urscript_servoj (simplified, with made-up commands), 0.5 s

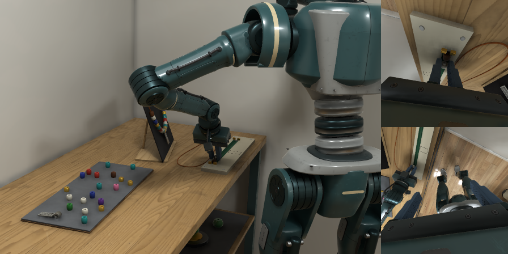R joints 97 4 -73 110 103 -104 108, 284 49 361, 0 0 -100, 0 -100 0, 110. L joints -8 69 -38 127 30 -42 25, 314 244 34, 41 -29 -87, 57 82 -1, 15. Torso joints 495. Base. Camera -1216 732 601, 93 -24 -28, -24 -97 4
right: servoj([1.6951, 0.0747, -1.2793, 1.9216, 1.7959, -1.8065, 1.8930])
right: rq_move(0)
left: servoj([-0.1448, 1.2108, -0.6706, 2.2230, 0.5277, -0.7361, 0.4284])
left: rq_move(221)
set_torso([0.495])
set_base([0.000, 0.000, 0.0000])

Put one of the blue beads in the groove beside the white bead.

left: servoj([-0.1457, 1.1978, -0.6766, 2.2072, 0.5201, -0.7302, 0.4221])
left: rq_move(198)
set_base([0.000, 0.000, -0.0001])
